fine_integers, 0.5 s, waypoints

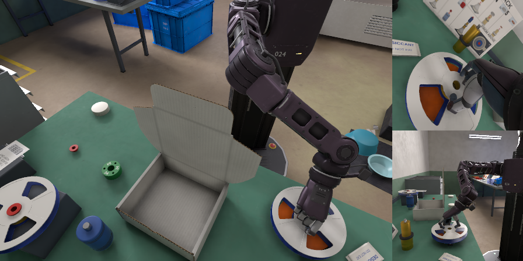R 604 -35 50, 1 0 -100, 89 -45 1, 30, tips 12 10 91, 13 69 91, 5 37 62, -8 34 55, -18 33 50. Base. Camera 801 -317 617, -67 0 -74, 1 100 -1
60374,-3491,4982,26750,16420,135,3042,1234,1000,9058,1279,6927,9091,522,3676,6189,-824,3357,5542,-1824,3268,4972,0,0,0

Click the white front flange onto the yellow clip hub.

60174,-3490,3582,26725,16405,-117,3119,1242,884,9072,1254,6971,9091,523,3678,6200,-823,3350,5543,-1781,3269,4886,-2,-6,-2
